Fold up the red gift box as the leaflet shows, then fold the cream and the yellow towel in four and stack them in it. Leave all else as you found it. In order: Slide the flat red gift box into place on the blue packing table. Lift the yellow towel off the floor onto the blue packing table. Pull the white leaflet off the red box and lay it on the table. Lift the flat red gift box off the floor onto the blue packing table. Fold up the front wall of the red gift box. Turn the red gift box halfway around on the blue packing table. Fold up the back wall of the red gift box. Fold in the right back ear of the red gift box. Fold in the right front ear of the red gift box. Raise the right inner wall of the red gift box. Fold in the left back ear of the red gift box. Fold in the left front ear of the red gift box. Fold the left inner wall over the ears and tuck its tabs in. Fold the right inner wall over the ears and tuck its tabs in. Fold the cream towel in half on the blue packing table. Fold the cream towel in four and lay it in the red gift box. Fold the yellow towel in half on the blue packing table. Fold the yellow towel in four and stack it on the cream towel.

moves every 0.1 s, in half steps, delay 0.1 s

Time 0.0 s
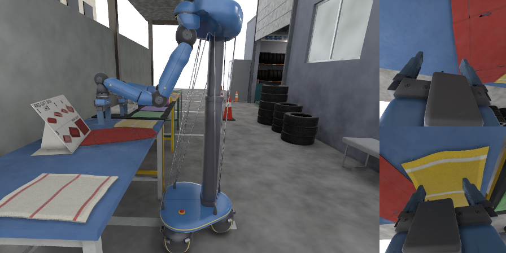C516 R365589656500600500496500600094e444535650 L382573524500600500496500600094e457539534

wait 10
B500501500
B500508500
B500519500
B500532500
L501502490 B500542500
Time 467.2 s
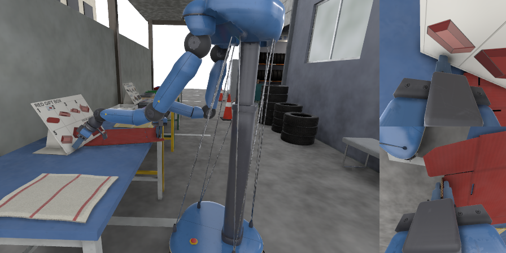C516 R450609572495600498407494464008e531564577 L346605504437577487480500598000e459549489

hold
hold
hold
hold
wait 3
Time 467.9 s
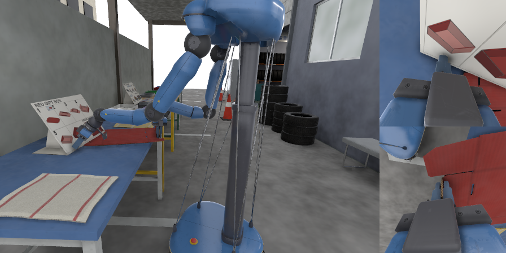C516 R450609572495600498407494464008e531564577 L346605504437577487480500598000e459549489

hold
hold
hold
hold
hold
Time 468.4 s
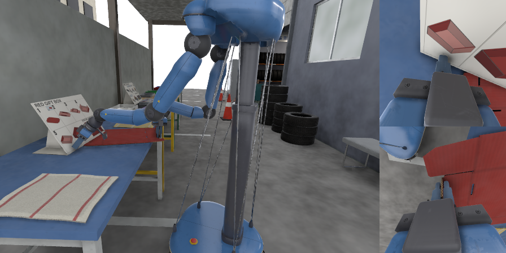C516 R450609572495600498407494464008e531564577 L346605504437577487480500598000e459549489

hold
hold
hold
hold
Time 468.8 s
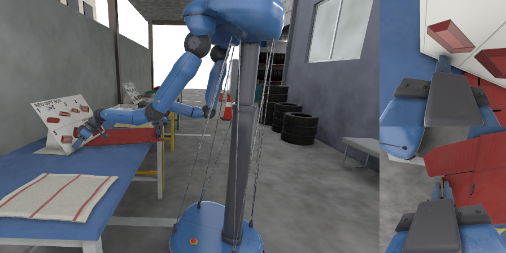C516 R450609572495600498407494464008e531564577 L346605504437577487480500598000e459549489

hold
hold
hold
hold
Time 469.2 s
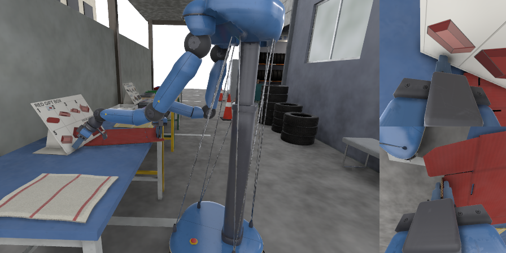C516 R450609572495600498407494464008e531564577 L346605504437577487480500598000e459549489

hold
hold
hold
hold
hold
